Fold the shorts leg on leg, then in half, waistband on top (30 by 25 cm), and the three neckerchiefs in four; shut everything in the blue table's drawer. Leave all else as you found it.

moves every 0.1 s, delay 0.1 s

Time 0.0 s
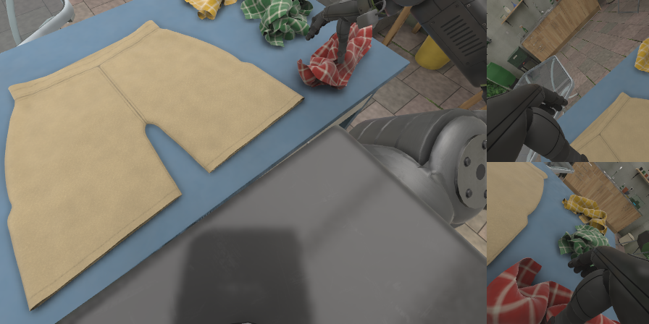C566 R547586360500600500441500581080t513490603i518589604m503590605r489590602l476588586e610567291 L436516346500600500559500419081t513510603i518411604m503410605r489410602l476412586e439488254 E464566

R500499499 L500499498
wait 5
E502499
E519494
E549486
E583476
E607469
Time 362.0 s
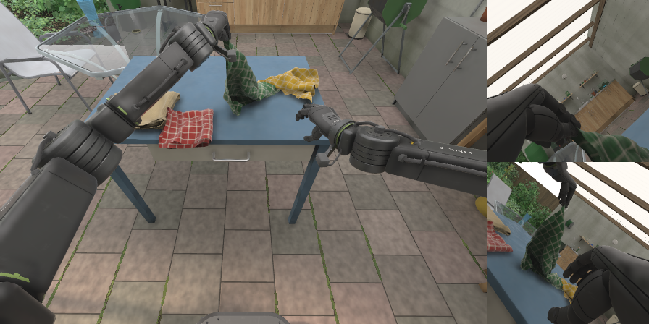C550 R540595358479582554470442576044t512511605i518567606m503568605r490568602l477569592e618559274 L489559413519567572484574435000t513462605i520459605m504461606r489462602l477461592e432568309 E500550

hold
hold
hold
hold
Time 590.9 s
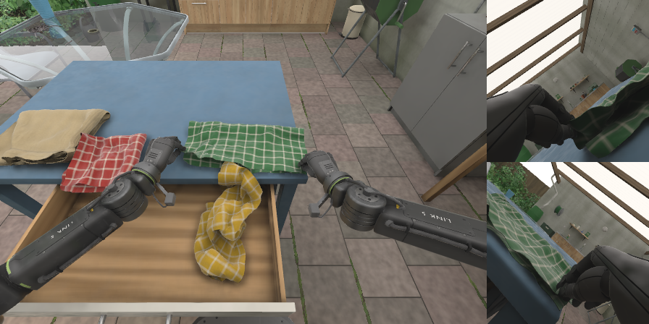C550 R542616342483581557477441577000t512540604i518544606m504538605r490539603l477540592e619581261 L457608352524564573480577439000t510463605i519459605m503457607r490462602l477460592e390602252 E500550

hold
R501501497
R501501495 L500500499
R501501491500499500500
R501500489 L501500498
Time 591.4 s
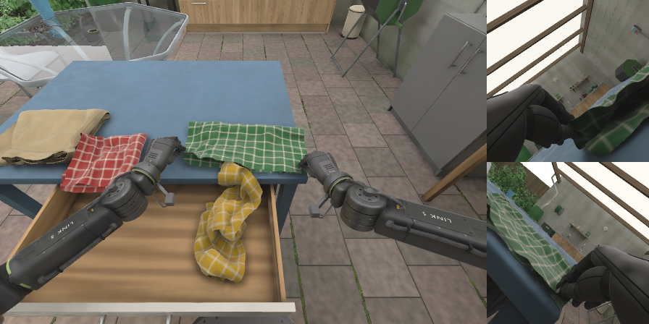C550 R542616342483581557477441577000t512540604i518544606m504539605r490539603l477540592e619581261 L457609352524564573480577439000t510463605i519459605m503457607r490462602l477460592e390602252 E500550

R502500488500499500500 L501500497
R503500487500499500500 L502500497
R502500487500498500500
R502501487 L501500498
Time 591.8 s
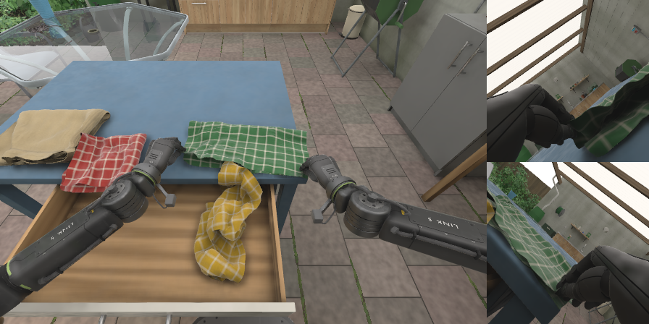C550 R542616338482581556476441577000t512540604i518544606m504539605r490539603l477540592e621579258 L457609352524564573480577439000t510463605i519459605m503457607r490462602l477460592e390602251 E500550

R502501489 L501500498
R501500491500499500500
R501500494
hold
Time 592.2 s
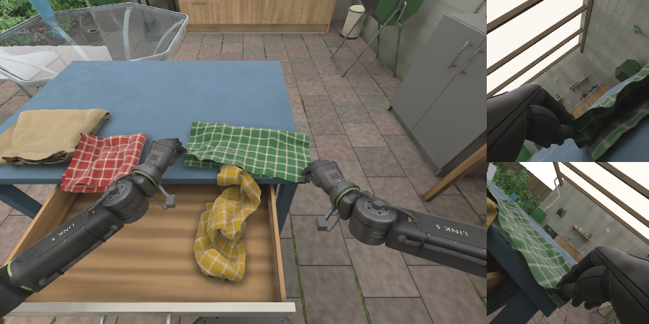C550 R543616335482581556475441577000t512540604i518544606m504539605r490539603l477540592e622578256 L458609351524564573480577439000t510463605i519459605m503457607r490462602l477460592e390602251 E500550

hold
hold
hold
hold
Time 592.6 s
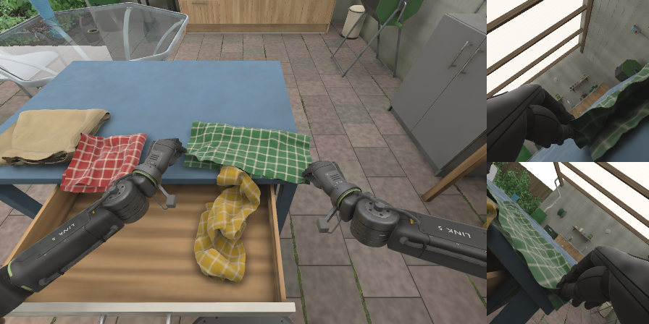C550 R543616334481581556475441577000t512540604i518544606m504539605r490539603l477540592e622578256 L458609351524564573480577439000t510463605i519459605m503457607r490462602l477460592e390602251 E500550

R501496498504499501500 L500501497
R502493496509498503500 L500503495501500500500
R504493493514498505500 L500506493502500499500
R505495491516497506500 L500508492
R505499489517497506500 L500509493502500499500
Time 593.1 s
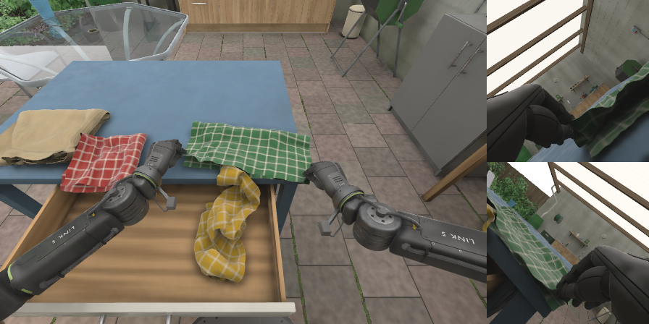C550 R544614333478574563476433570000t512540604i518544606m504538605r490539603l477540592e623578252 L458610350525563574480578440000t510463605i519459605m503457607r490462602l477460592e391604248 E500550

R505501489515496505500 L499508494
R503502491510497504500
L500502498501500500500
hold
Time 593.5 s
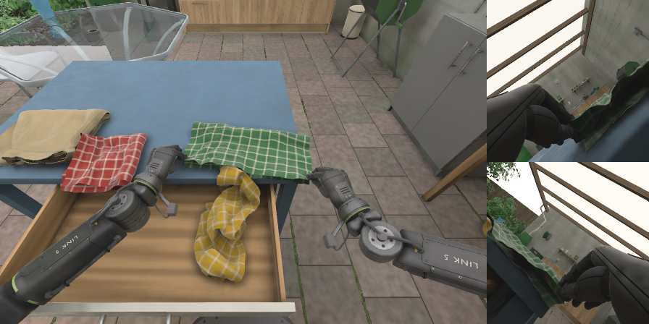C550 R545614331472562573477422558000t512540604i518544606m504538605r490539603l477540592e623579248 L458613349525562574481578441000t510463605i519459605m503457607r490462602l477460592e393606246 E500550

R500499499501500500500
hold
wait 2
R499500499t502512495i499490496m500497498r500501500l499501500 Lt504487495i498508497m501506497r500499500l500498500
Rt501500499i499499499m499506500r499507500l498506501 L499498499499500500500t503497498i499499499m500499498r499493500l499493501
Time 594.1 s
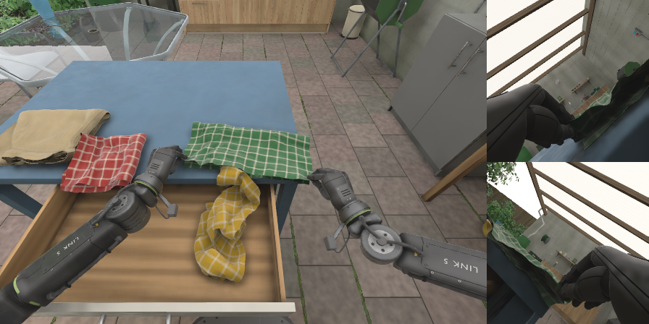C550 R545614330471561574477421557000t512540605i519544606m504538605r490539603l477540592e623579248 L458613349525562575481579441000t510463605i519459605m503457607r490462602l477460591e393606246 E500550

Rt501487500i500509500m500514501r499515500l499514501 L499498499498500501500t503509500i500489501m500491499r499487500l499484501
Rt500483500i499513500m500515501r499516500l500516500 L499497499498500501500t503513500i500486500m500489499r500486500l500484500
Rt501482500i499512499m500510500r501511500l501510499 L500498499498500501500t504514500i499486499m501491499l501490500
Rt500490500i499507499m500507500l501505499 L500498499t501508500i499493499m500496500r501495500l501497499
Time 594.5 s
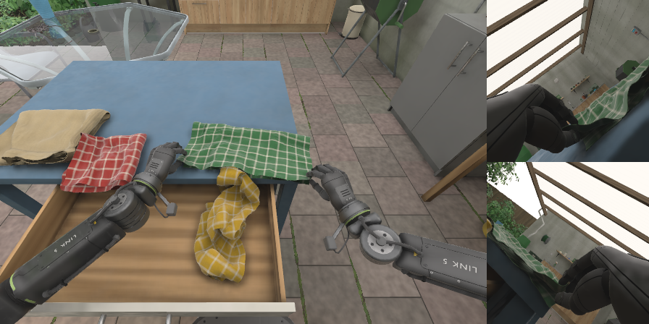C550 R545614330471561574477421557012t513527604i518553606m503552606r488554602l476555593e623579248 L458612348524563574480577440011t512472604i518449605m503447605r489448602l476445592e392605247 E500550

Rt500497500i500502500r501502500l501503499 L500498500499500500500t500502500i500498500m500499500
hold
Ri500499500 Lr500499500
hold
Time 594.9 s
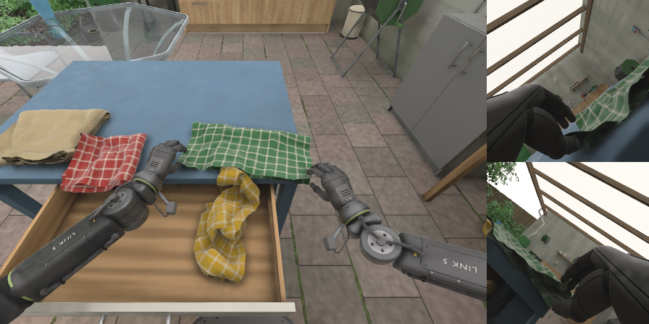C550 R545614330471561574477421557022t513522604i517557605m503557606r490557602l477559591e623579248 L458612349524564573480577439019t513476604i518445605m503445605r490445602l477444591e391604248 E500550

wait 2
R503499499 L493499500499500500500
R507500498501499501500 L487498500498500501500
R511500498502498501500 L482496501497500501500
R513500497503497501500 L481494502496501501500
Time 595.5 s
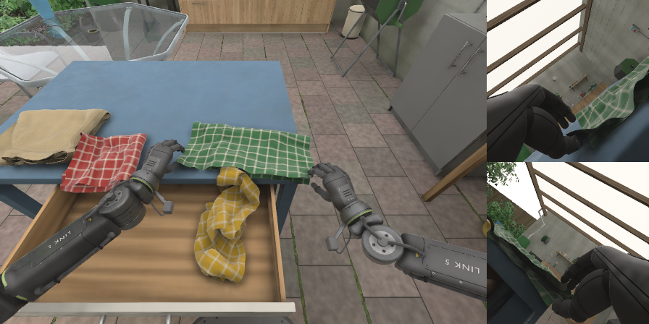C550 R547614330470561574478420556022t513522604i517557605m503557606r490557602l477559591e624578247 L454612349524566572480575438019t513476604i518445605m503445605r490445602l477444591e388601247 E500550

R514500497503497501500 L481490502495502502500
R515501495503497501500 L483487502495503502500
R514502494503496501500 L486482502495504502500
R513501493503496501500 L489479502494504502500
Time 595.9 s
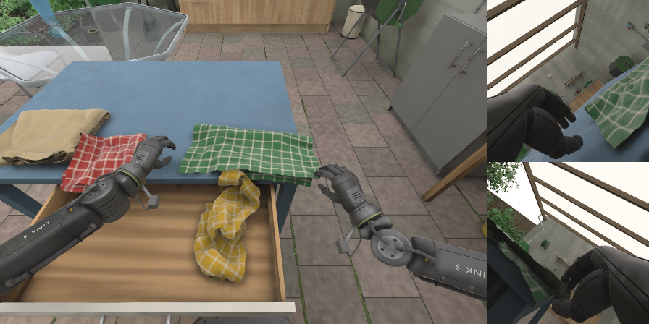C550 R551615329467558575476418552022t513522604i517557605m503557606r490557602l477559591e626574245 L449608350525570567476571434018t513476604i518445605m503445605r490445602l477444591e382591249 E500550

R511501493502496501500 L492479502495504502500
R509501494501497501500 L495481501496503502500
R506501496 L497486500
hold
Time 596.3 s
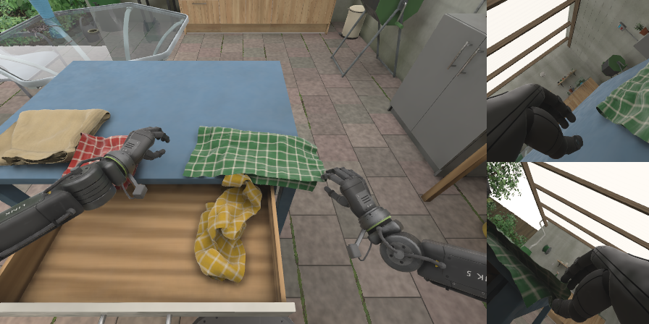C550 R555615327463556574475417550022t513522604i517557605m503557606r490557602l477559591e627571244 L447602350525574562472567432018t513476604i518445605m503445605r490445602l477444591e378581252 E500550

L499497499499500500500
hold
R500499499
hold
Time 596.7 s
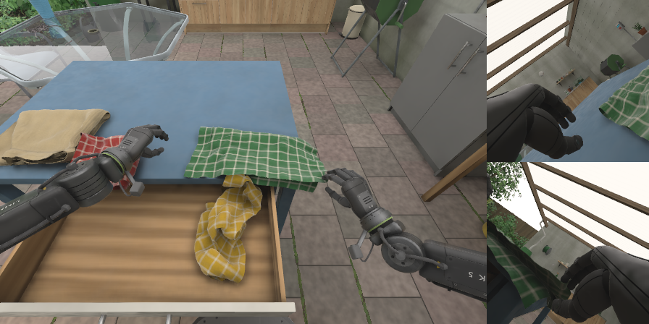C550 R555615327463556574475417550022t513522604i517557605m503557606r490557602l477559591e627571243 L447602350525574562472567431018t513476604i518445605m503445605r490445602l477444591e377580253 E500550

hold
L504498504499500501500
L508496510496500501500
L512495515494500502500
L514494518493500503500
L516495520492500504500
